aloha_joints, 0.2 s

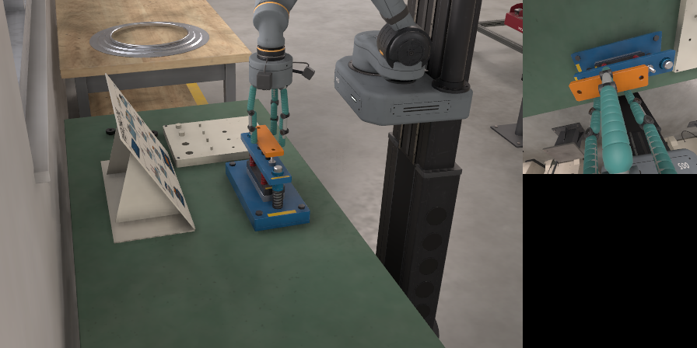R joints -88 94 23 122 -9 40 -52, 373 127 196, 0 1 -100, 56 -83 -1, 63. Torso joints 855. Base. Camera 685 1518 879, -18 -86 -48, -98 20 1
[-1.532, 1.639, 0.404, 2.128, -0.163, 0.706, -0.902, 0.49, 0.855, 0.000, 0.000, 0.000]

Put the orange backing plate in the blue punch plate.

[-1.485, 1.704, 0.400, 2.168, -0.169, 0.666, -0.993, 0.42, 0.855, 0.000, 0.000, 0.000]
